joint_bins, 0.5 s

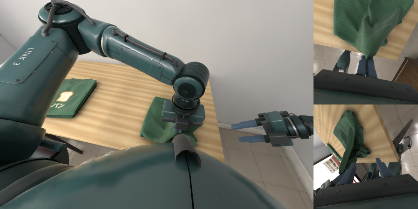R joints -8 77 -1 119 -65 67 -141, 342 -258 149, 4 70 -71, -30 -67 -68, 59. L joints 104 12 -99 119 99 -77 106, 292 -22 186, 0 -3 -100, 1 -100 3, 4. Torso joints 405. Base. Head 12 50. Camera 105 16 529, 63 13 -77, 21 -98 0

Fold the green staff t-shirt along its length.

183 124 85 145 92 141 216 136 137 155 137 144 140 119 118 13 128 128 128 128 128 128
